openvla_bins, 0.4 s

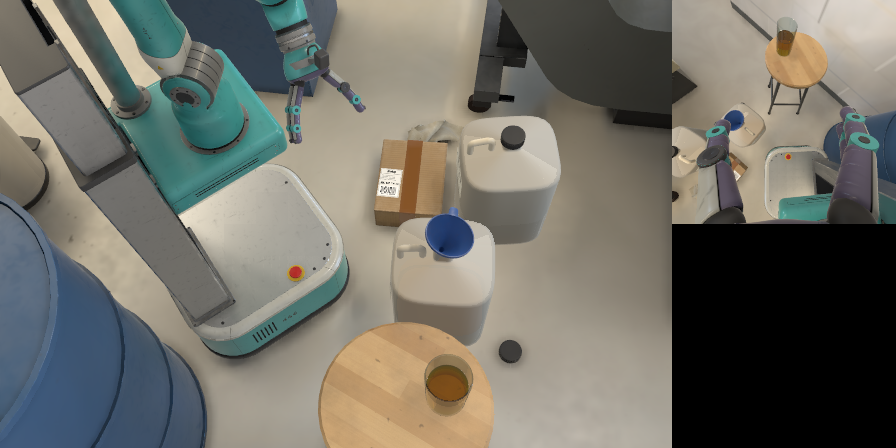R -15 -170 1099, 35 88 33, -84 45 -31, 106, tips 0 -63 122, 10 62 123, -10 62 123. Camera 1857, -11 -46 -88

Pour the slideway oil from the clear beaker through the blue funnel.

134 131 127 128 127 126 255 128 128 128 128 128 128 128 128 128
